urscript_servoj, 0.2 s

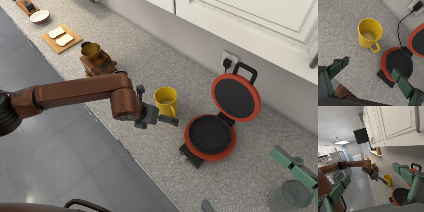R joints -16 28 76 138 -58 84 -24, 239 -361 529, 81 58 -7, 58 -81 -3, 138. L joints 78 17 -76 79 -118 65 65, 556 -170 169, 35 -25 -90, -30 -94 15, 138. Torso joints 612. Camera 134 -278 882, 56 13 -82, 5 -99 -12
servoj([-0.2832, 0.4850, 1.3306, 2.4105, -1.0193, 1.4595, -0.4239]) # right
rq_move(0) # right
servoj([1.3674, 0.3050, -1.3262, 1.3741, -2.0574, 1.1402, 1.1287]) # left
rq_move(0) # left
set_torso([0.612])

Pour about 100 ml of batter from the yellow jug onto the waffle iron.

servoj([1.4079, 0.2437, -1.3959, 1.3777, -2.2931, 1.1776, 1.3553]) # left
